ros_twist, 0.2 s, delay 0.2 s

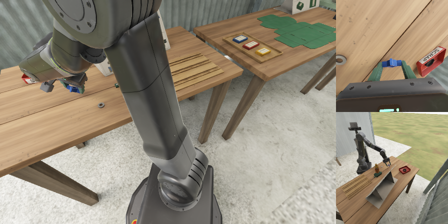R 293 489 874, 24 38 -90, -3 92 38, 53. Base. Head 11 51. Camera -96 17 1303, 62 12 -78, 20 -98 0

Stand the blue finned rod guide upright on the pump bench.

twist: {linear: {x: -0.072, y: 0.017, z: -0.005}, angular: {x: 0.23, y: 0.90, z: -0.38}}
gripper: {position: 0.043}
cmd_vel: {linear: {x: 0.000, y: 0.000}, angular: {z: 0.00}}
head: {pan: 0.00, tilt: 0.00}
